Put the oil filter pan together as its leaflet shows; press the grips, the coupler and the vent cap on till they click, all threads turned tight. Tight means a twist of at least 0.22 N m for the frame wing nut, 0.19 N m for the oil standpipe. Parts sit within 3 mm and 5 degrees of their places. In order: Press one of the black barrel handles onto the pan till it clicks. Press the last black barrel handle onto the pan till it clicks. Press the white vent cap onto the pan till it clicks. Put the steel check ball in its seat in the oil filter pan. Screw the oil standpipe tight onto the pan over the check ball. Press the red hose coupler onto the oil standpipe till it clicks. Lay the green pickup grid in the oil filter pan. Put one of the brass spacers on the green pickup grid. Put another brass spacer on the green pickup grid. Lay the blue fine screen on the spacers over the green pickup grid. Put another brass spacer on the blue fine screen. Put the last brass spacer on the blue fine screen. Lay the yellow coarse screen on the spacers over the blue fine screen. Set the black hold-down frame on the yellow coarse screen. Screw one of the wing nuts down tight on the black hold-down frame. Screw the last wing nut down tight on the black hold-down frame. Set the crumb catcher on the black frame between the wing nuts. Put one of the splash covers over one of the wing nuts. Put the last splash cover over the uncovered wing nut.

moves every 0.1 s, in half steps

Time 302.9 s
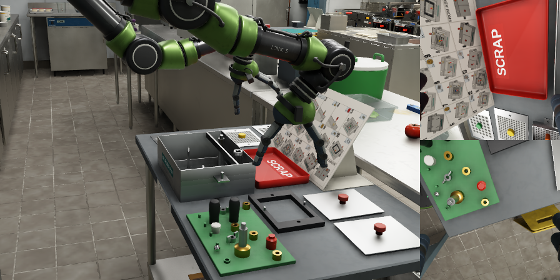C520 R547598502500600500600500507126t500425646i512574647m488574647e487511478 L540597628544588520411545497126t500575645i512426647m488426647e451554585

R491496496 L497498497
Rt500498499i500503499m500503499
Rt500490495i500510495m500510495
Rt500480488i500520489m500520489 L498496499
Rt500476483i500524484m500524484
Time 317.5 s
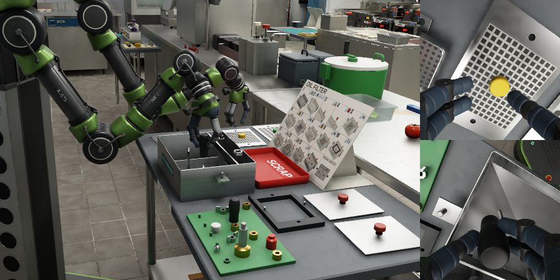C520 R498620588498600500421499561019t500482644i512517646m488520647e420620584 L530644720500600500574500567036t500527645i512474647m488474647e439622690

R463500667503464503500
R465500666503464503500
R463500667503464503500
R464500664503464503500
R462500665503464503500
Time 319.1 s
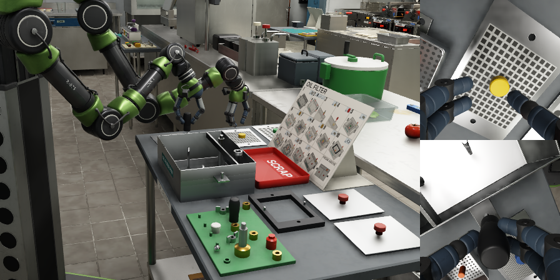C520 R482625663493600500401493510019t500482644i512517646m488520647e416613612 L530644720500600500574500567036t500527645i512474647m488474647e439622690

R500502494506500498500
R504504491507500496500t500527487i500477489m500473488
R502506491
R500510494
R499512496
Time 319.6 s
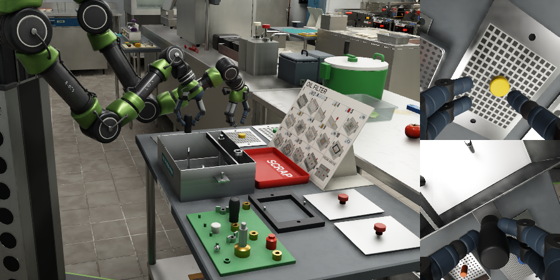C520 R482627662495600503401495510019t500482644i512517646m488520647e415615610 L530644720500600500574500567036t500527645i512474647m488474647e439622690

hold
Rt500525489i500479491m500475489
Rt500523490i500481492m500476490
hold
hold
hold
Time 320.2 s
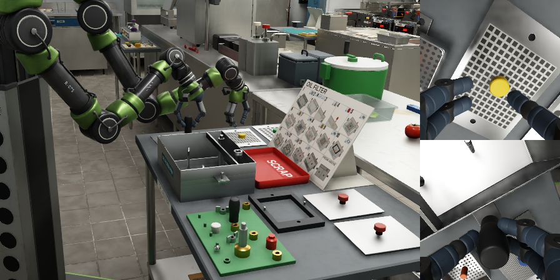C520 R483628662495600503401495510019t500482644i512517646m488520647e415615610 L530644720500600500574500567036t500527645i512474647m488474647e439622690

hold
R498504499
R498508499
R498512499
R498512499
R498512499
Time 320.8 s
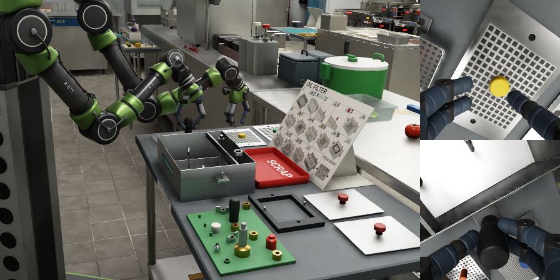C520 R483630662495600503401495510019t500482644i512517646m488520647e414616609 L530644720500600500574500567036t500527645i512474647m488474647e439622690

R498512499
R498514499
R498514499
R497514497t500524489i500479491m500475489
R497518497t500527487i500477489m500473487
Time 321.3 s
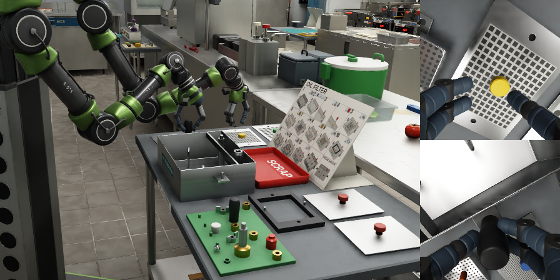C520 R483632662495600504401495510019t500482644i512516646m488519646e413616609 L530644720500600500574500567036t500527645i512474647m488474647e439622690

R497522497m500473488
R498524499
Rt500528486i500478491m500475490
hold
hold
R497514497t500520491i500484494m500481494
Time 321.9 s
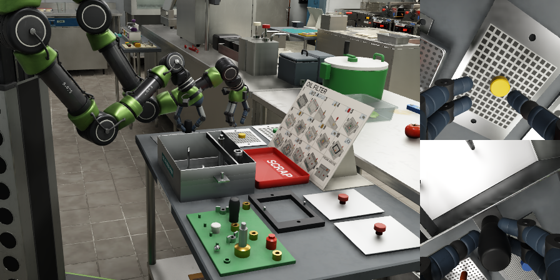C520 R483632662496600504401495510018t500483643i512517646m488520646e413616609 L530644720500600500574500567036t500527645i512474647m488474647e440622690

R497508497t500506498i500495499m500494499
Rt500499500i500501500m500501500
R495508497t500498500i500501500m500501500
Rt500497501i500502500m500502500
R496496499t500495501i500505500m500503500
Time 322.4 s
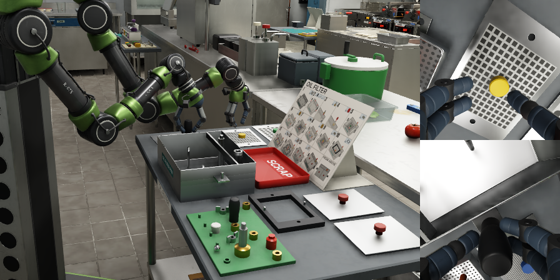C520 R483634662495600503401494510023t500480644i512519646m488523647e413617608 L530644720500600500574500567036t500527645i512474647m488474647e440622690

R498474499t500493501i500507500m500505500
R497452497t500494501m500503500
R501430489t500496501
R505422478500504500500i500502501
R512438451500508500500
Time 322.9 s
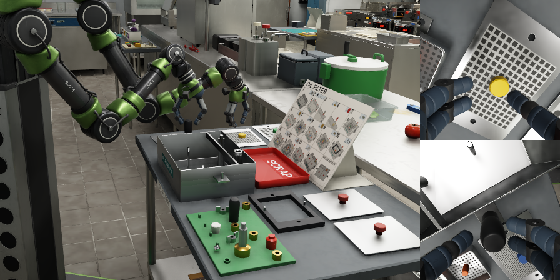C520 R483624661495600503401495510036t500473645i512526646m488527647e416614611 L530644720500600500574500567036t500527645i512474647m488474647e439622690

R520464420500512500500t500499500
R530492387499516498500
R536508362499520498500
R542514351498522499500
R543518346498522499500
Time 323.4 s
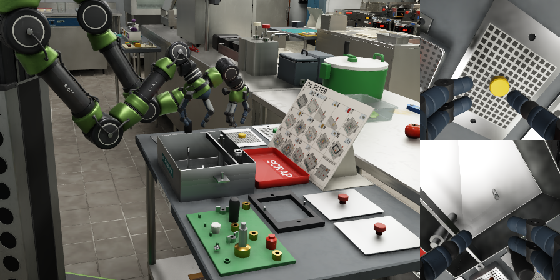C520 R490621638496600504403495522037t500472645i512527647m488527647e418617601 L530644720500600500574500567036t500527645i512474647m488474647e439622690

R544516346498522499500
R544518344498522499500
R542518344498522499500
R542518344497522497500
R543516346497522497500
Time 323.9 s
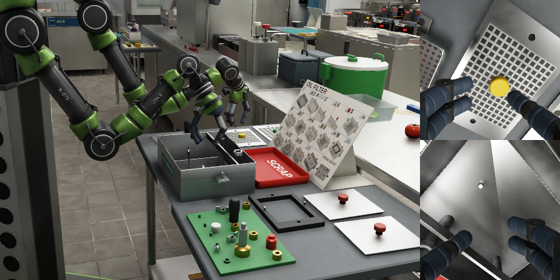C520 R500624607497600504407496537037t500472645i512527647m488527647e420620587 L530644720500600500574500567036t500527645i512474647m488474647e439622690

R543516346498522499500
R543516346498522499500
R544518344496522499500
R544520346495522497500
R543524346497522497500
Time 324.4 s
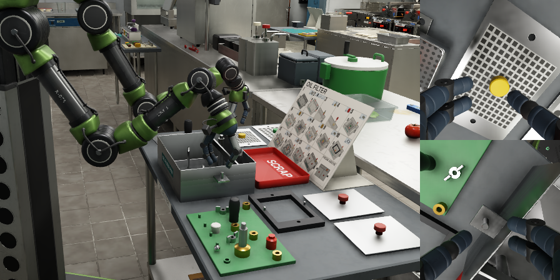C520 R511629571499600502415498553037t500472645i512527647m488527647e424619575 L530644720500600500574500567036t500527645i512474647m488474647e439622690

R540530353497522497500
R537536364498520499500
R529534391498516499500
R521526422498512499500
R512514458
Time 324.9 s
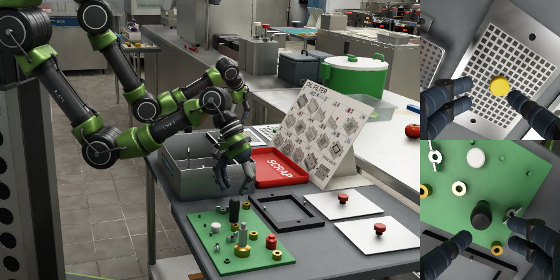C520 R519636544499600501423499564037t500472645i512527647m488527647e428616565 L530644720500600500574500567036t500527645i512474647m488474647e439622690

R503504481
hold
hold
R498500501
R498504501
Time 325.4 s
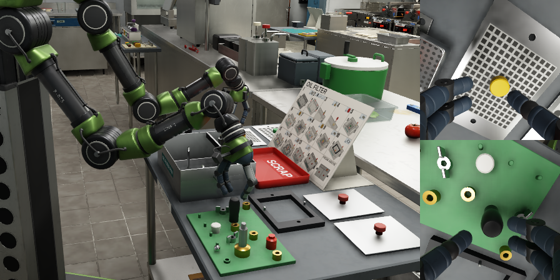C520 R520637541500600500424500565037t500472645i512527647m488527647e428616564 L530644720500600500574500567036t500527645i512474647m488474647e439622690

R499522502499500498500
R499544502
R499560502
R498562501t500504500i500495500m500496500
R498544499i500494500m500495500
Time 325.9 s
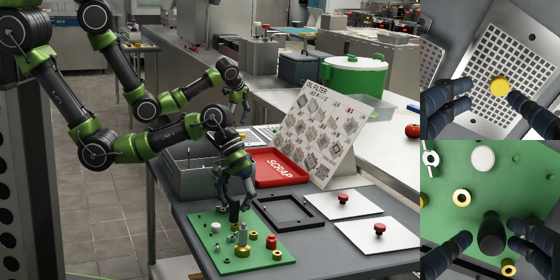C520 R520647542500600500424500565033t500474645i512525647m488525647e425618565 L530644720500600500574500567036t500527645i512474647m488474647e439622690

R498522499t500504500i500494500m500495500
Rt500504500i500494500m500495500
Rt500504500i500494500m500495500
Rt500504501i500494500m500495500
Rt500499500i500499499m500494500
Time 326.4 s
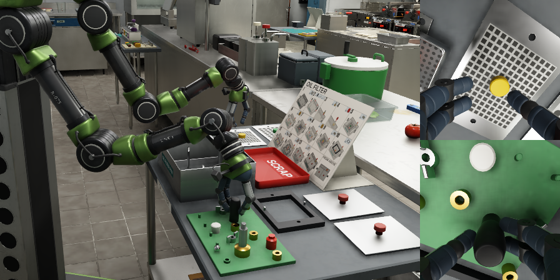C520 R520649542501600500424500565023t500478646i512518648m488519647e424619565 L530644720500600500574500567036t500527645i512474647m488474647e439622690

Rt500511496i500490496m500492497
R498496501t500523489i500482492m500484493
R497478505t500525488i500481492m500483492
R493452514t500521491i500483494m500485494
R488422542501496502500m500484493
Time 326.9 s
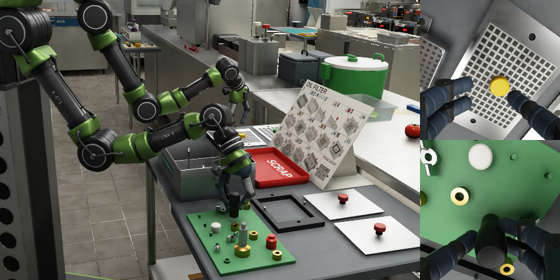C520 R520646542501600500424500565020t500480644i512517646m488518646e425618565 L530644720500600500574500567036t500527645i512474647m488474647e439622690

R480404573503494503500i500482493
R474396600503492505500t500521491i500481492m500482492
R470398613504492507500t500524490i500479491m500480492
R472418613504492507500t500526488i500476490m500478491
R473444602503492505500t500528486i500476489m500477490
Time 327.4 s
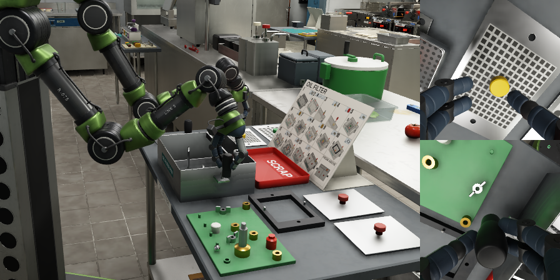C520 R514624565497600502421496561019t500481644i512517646m488518646e429616572 L530644720500600500574500567036t500527645i512474647m488474647e439622690

R479480578503494505500
R485510552503496503500
R492518525
R496512509502498501500
hold
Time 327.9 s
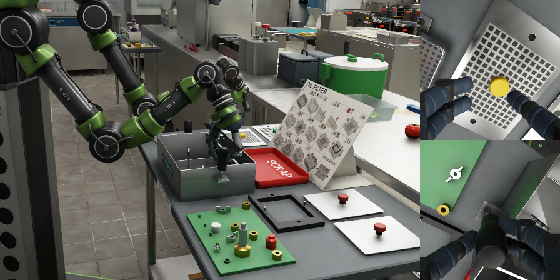C520 R512625574495600503419494558019t500481644i512517646m488518646e428616576 L530644720500600500574500567036t500527645i512474647m488474647e439622690

R498498499
hold
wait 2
R496500499499500496500
R493504498497500490500
R493508498497500488500
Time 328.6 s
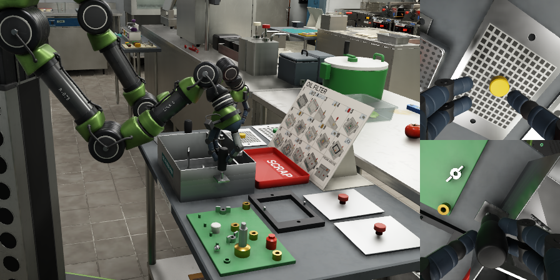C520 R512625574497600503419496558019t500481644i512517646m488518646e427617576 L530644720500600500574500567036t500527645i512474647m488474647e439622690

R493510498497500490500t500527487i500475489
R495512497
R498512499
hold
R498504499
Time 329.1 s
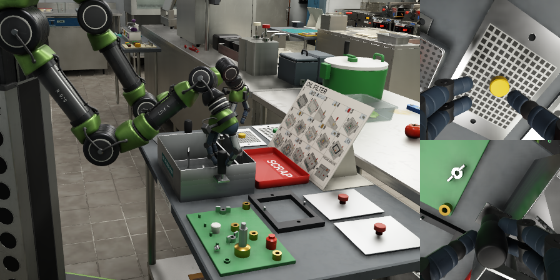C520 R511628574501600502419500558019t500481644i512517646m488518646e424619576 L530644720500600500574500567036t500527645i512474647m488474647e439622690

hold
hold
hold
R498502499
R498506499
R498510499
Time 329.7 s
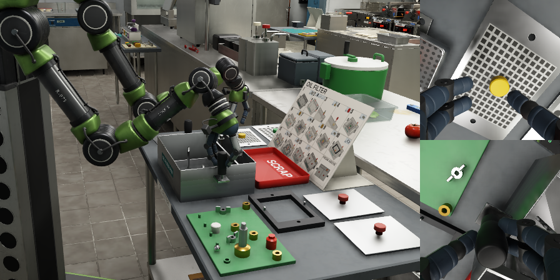C520 R511628574501600502419500558019t500481644i512517646m488518646e424619576 L530644720500600500574500567036t500527645i512474647m488474647e439622690

R498512499
R498512499
R498512499
R498512499
R498514499
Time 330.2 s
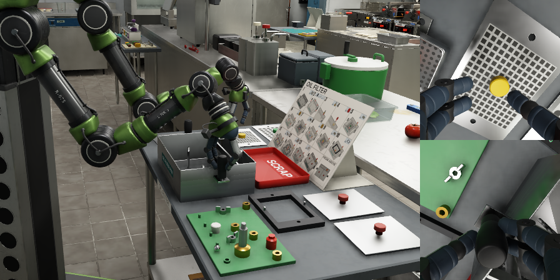C520 R511631574501600502419500558019t500481644i512517646m488518646e423620576 L530644720500600500574500567036t500527645i512474647m488474647e439622690

R498514499m500476489
R498514499
R497518497
R497522497
R497524497
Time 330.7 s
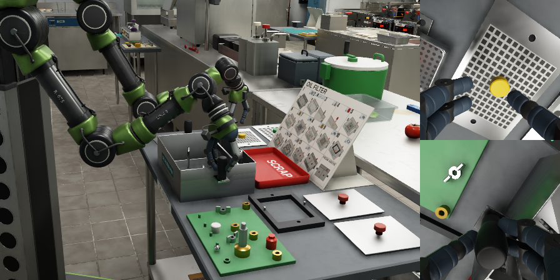C520 R512632574502600502419500558019t500481644i512517646m488517646e422620576 L530644720500600500574500567036t500527645i512474647m488474647e439622690

hold
Rt500527487i500476490m500477491
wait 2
R495514497t500518492i500484494m500485494
R495508497t500504499i500496499m500496499
Rt500499500i500501500m500501500
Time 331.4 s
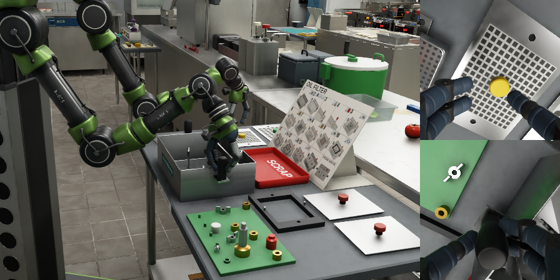C520 R512632574501600502419500558020t500481643i512518646m488518646e422620576 L530644720500600500574500567036t500527645i512474647m488474647e440622690

Rt500498500i500502500m500502500
R496506499t500497500i500503500m500503500
R496498499t500495500i500506500m500507500
R496476499t500494501i500507500m500508501
R495452497t500499501i500503500m500507501
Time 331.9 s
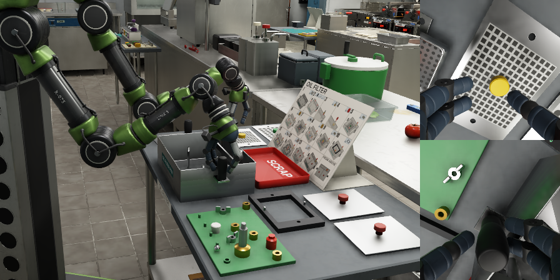C520 R511632573501600502419499558033t500474644i512525646m488524646e422620576 L530644720500600500574500567036t500527645i512474647m488474647e439622690

R496428491500502500500t500501501m500506502
R494422477t500501501m500500501
R494440444500506500500
R490470414500508500500m500498500
R487512388498512501500
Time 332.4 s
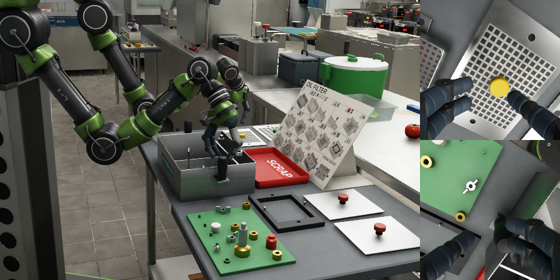C520 R511620563501600502421500561033t500475645i512525646m488525647e428617573 L530644720500600500574500567036t500527645i512474647m488474647e439622690

R485546378498514501500t500499500
R484576376498514501500
R485592378498514501500
R486600382498512501500
R485598388498512501500
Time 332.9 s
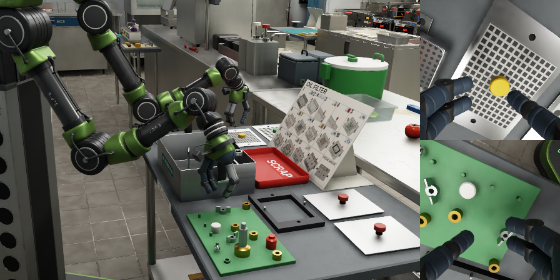C520 R508635539500600501427500568033t500474645i512525646m488525647e421621564 L530644720500600500574500567036t500527645i512474647m488474647e439622690

R487582410
R492560436498506499500
R495534464498504499500
R496514485
hold
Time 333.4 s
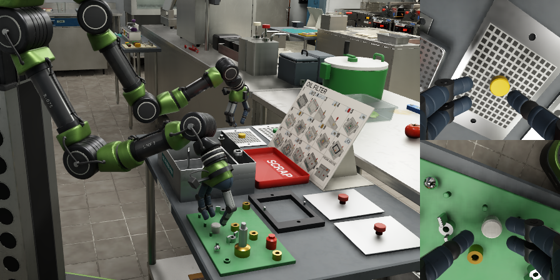C520 R507647526500600500430500572033t500474645i512525646m488525647e417622561 L530644720500600500574500567036t500527645i512474647m488474647e439622690

hold
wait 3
R500498500
hold
hold
hold
